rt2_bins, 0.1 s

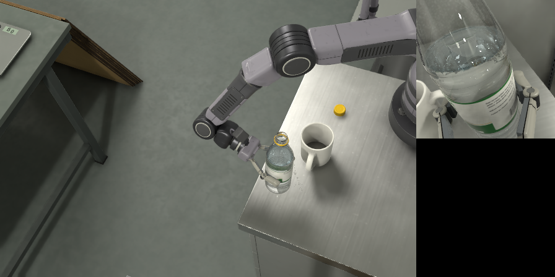R 386 -178 112, -12 95 -27, 99 14 6, 58. Camera 825 152 1230, -31 -40 -86, -64 76 -12

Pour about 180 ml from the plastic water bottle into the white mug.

0 128 129 127 127 115 128 108
